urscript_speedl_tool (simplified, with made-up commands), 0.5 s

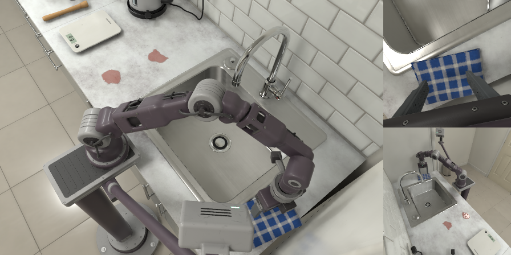R 232 855 233, -1 100 0, 92 1 39, 80. Camera 1094, 1 87 50, 100 -1 0

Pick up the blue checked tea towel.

speedl(in_tool([-0.014, 0.004, 0.045, 0.00, 0.00, 0.00]), a=5)
rq_move(70)
